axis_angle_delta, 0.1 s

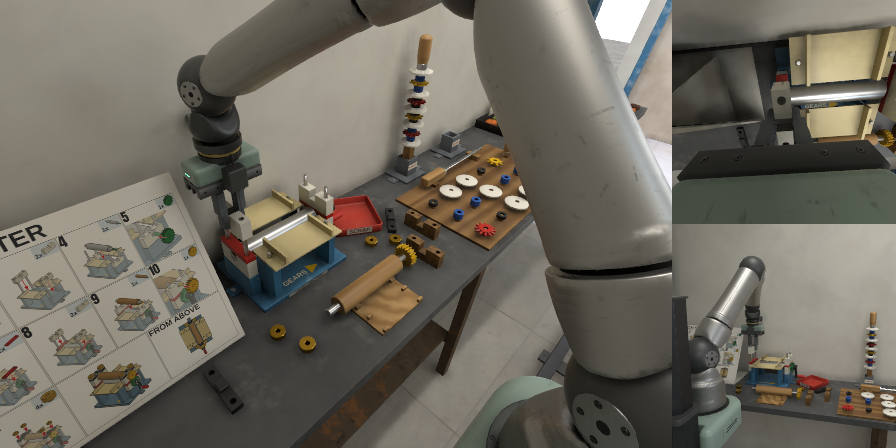R 599 45 171, 0 0 -100, 0 -100 0, 19. Base. Camera 111 284 569, 55 -56 -62, -70 -72 2

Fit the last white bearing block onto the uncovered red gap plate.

position: 0.0 0.0 -0.2; gripper: 0.0
base: 0.0 0.0 0.0
